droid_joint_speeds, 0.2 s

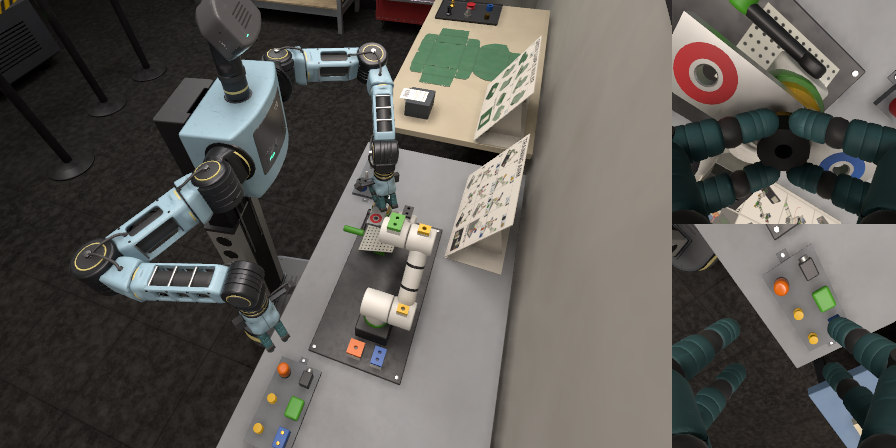R joints 98 131 -93 137 -92 95 -134, 220 -460 1075, 0 0 -100, 76 -64 0, 58, tips 18 -37 131, 19 37 131, -19 37 131, -19 -37 131. L joints 87 26 -108 103 -97 72 -162, 412 53 954, 0 0 -100, -50 87 0, 5, tips 19 10 108, 19 -11 108, -19 -10 108, -19 9 107. Torso joints 803. Base. Camera 486 -736 1896, -17 58 -80, 98 21 -6

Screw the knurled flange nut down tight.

[0.00, 0.00, 0.00, 0.00, 0.00, 0.00, 0.00, 0.48, 0.000, 0.000, 0.000, 0.000, 0.000, 0.000, 0.000, 0.000, 0.000, 0.000, 0.000, 0.000, 0.00, 0.00, 0.00, 0.00, 0.00, 0.00, 0.00, 1.00, 0.000, 0.000, 0.000, 0.000, 0.000, 0.000, 0.000, 0.000, 0.000, 0.000, 0.000, 0.000, 0.000, 0.000, 0.000, 0.00]
